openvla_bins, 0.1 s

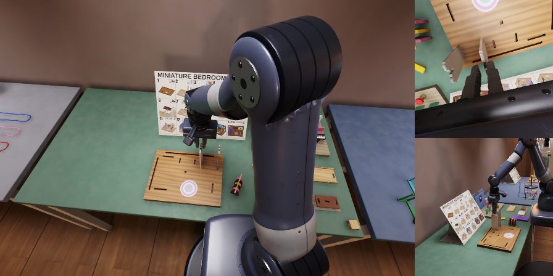R -24 23 728, -1 57 82, -100 -8 5, 14. Base. Head 5 55. Camera 787, 0 -57 -82

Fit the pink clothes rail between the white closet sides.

128 128 127 128 128 128 124 128 128 128 128 128
